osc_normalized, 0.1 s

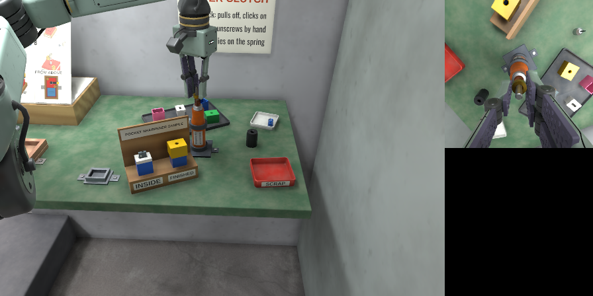R 723 50 939, 0 -1 -100, -2 100 -1, 18. Base. Camera 131 -399 1290, 69 44 -58, 54 -84 1

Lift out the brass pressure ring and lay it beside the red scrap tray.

[0.000, 0.000, 0.000, 0.000, 0.000, 0.000, 0.78, 0.000, 0.000, 0.000]
